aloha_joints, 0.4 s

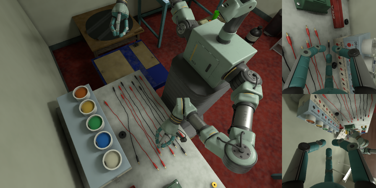R joints 20 114 -14 113 -39 54 45, 422 -357 1207, 53 64 -56, -58 75 30, 20, tips 0 -18 147, 16 9 146, -16 9 146. L joints 100 38 -114 134 86 -120 -14, 499 224 971, 64 30 -71, 64 30 71, 20, tips 0 18 147, 16 -9 147, -16 -9 147. Torso joints 366. Base. Camera 678 296 1788, -26 -40 -88, -86 51 2
[1.746, 0.655, -1.997, 2.345, 1.504, -2.096, -0.236, 0.14, 0.000, 0.018, 0.147, 0.016, -0.009, 0.147, -0.016, -0.009, 0.147, 0.358, 1.991, -0.237, 1.968, -0.688, 0.940, 0.786, 0.14, 0.000, -0.018, 0.147, 0.016, 0.009, 0.146, -0.016, 0.009, 0.146, 0.366, 0.000, 0.000, 0.000]

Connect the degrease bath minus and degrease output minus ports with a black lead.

[1.747, 0.656, -1.997, 2.345, 1.504, -2.096, -0.237, 0.14, 0.000, 0.018, 0.147, 0.016, -0.009, 0.147, -0.016, -0.009, 0.147, 0.678, 1.791, -0.634, 2.055, -0.317, 0.374, 0.458, 0.14, 0.000, -0.018, 0.146, 0.016, 0.009, 0.146, -0.016, 0.009, 0.146, 0.366, 0.000, 0.000, 0.000]
